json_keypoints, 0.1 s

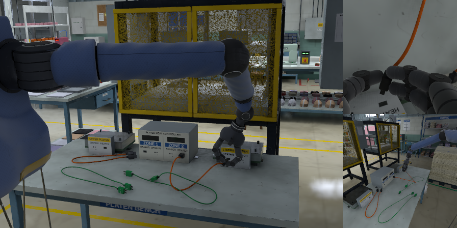R 783 -627 67, 12 42 -90, -1 91 42, 8, tips 0 -40 170, 15 -12 158, -15 -7 161. Base. Camera -832 -931 700, 92 31 -24, 31 -95 -3
{"arm": {"points": [768.1, -676.9, 174.9, 782.6, -639.2, 61.0, 782.5, -613.8, 72.9], "thumb": [0.0, -40.2, 170.4], "index": [15.2, -11.9, 157.9], "middle": [-15.2, -7.3, 161.2]}, "base": [0.0, 0.0, 0.000]}

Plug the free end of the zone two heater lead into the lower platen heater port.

{"arm": {"points": [770.2, -643.1, 179.4, 782.1, -630.9, 60.2, 782.2, -611.2, 63.9], "thumb": [0.0, -30.3, 168.1], "index": [15.2, -11.5, 157.7], "middle": [-15.2, -20.1, 150.9]}}
